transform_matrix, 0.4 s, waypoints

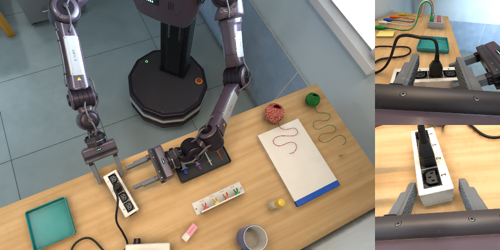R 774 82 33, 61 61 -50, 71 -71 0, 66. L 758 169 115, 71 -70 -10, -70 -71 -1, 56. Camera 896 320 995, -39 -6 -92, -35 93 9
right matrix: 0.349 0.708 0.614 0.774 0.353 -0.706 0.614 0.082 0.868 0.003 -0.496 0.033; gripper: 0.066
left matrix: 0.063 -0.703 0.709 0.758 -0.080 -0.711 -0.698 0.169 0.995 -0.013 -0.101 0.115; gripper: 0.056

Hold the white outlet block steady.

right matrix: 0.349 0.708 0.614 0.774 0.354 -0.706 0.614 0.082 0.868 0.003 -0.497 0.033
left matrix: 0.062 -0.704 0.708 0.759 -0.079 -0.710 -0.699 0.170 0.995 -0.013 -0.100 0.118
